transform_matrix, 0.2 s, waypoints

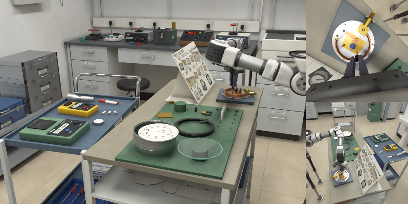R 559 -374 89, 0 0 -100, -76 65 0, 12. Base. Camera 341 1399 632, 34 -87 -35, -93 -36 -2
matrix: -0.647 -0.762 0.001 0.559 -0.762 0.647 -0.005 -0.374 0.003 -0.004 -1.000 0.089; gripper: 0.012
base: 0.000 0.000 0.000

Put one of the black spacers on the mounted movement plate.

matrix: -0.647 -0.762 0.001 0.559 -0.762 0.647 -0.004 -0.374 0.003 -0.003 -1.000 0.083; gripper: 0.000
